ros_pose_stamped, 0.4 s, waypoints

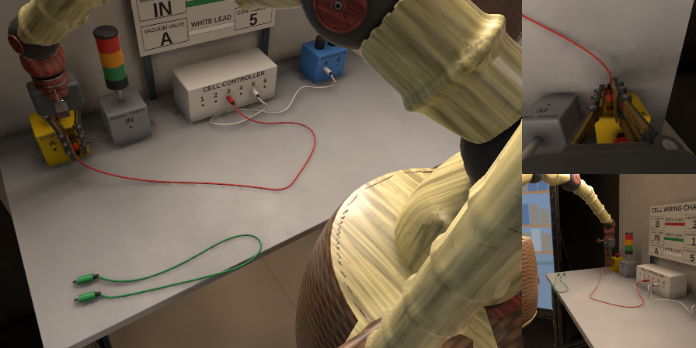R 719 369 65, -1 0 -100, -1 100 0, 13. Base. Camera -58 388 729, 56 -39 -73, -51 -85 7
pose: {position: {x: 0.7188, y: 0.3690, z: 0.0650}, orientation: {x: 0.004, y: -1.000, z: 0.001, w: 0.005}}
gripper: {position: 0.0128}
base: {forward: 0.0000, left: 0.0000, turn_left: 0.000}

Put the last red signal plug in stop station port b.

pose: {position: {x: 0.7334, y: 0.3689, z: 0.0722}, orientation: {x: 0.004, y: -1.000, z: 0.000, w: 0.000}}
gripper: {position: 0.0000}
